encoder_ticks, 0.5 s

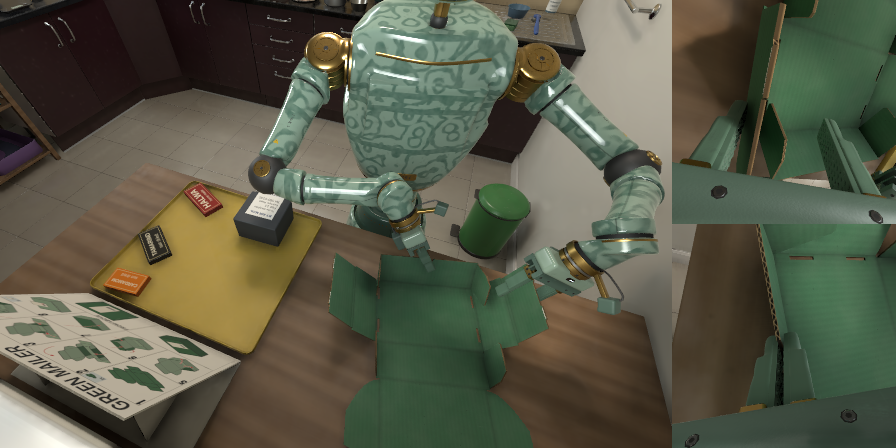R joints 67 27 -84 116 56 -71 14, 447 42 52, 37 54 -75, 90 0 44, 3. L joints 70 46 -57 94 116 -94 69, 546 190 117, 9 -47 -88, -1 -88 47, 60. Torso joints 279. Base. Camera 876 -161 702, -64 -4 -77, -8 100 2
2808,2354,1096,3373,2685,1245,2207,3,2843,2573,1399,3119,3372,974,2834,60,279,0,0,2048

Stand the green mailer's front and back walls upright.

2814,2349,1092,3368,2697,1239,2202,0,2976,2409,1258,3078,3347,851,3052,60,279,0,0,2048
